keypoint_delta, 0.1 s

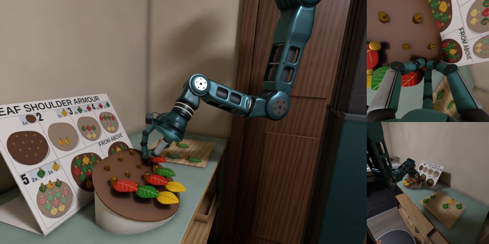R -98 236 630, -62 76 20, -9 -33 94, 7, tips 0 -16 152, 5 3 151, -12 7 151. Base. Camera 356, 1 22 98, 100 -5 0

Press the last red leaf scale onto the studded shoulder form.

R501513500500498507501503494t499517491i488492492m517484488 B500500500
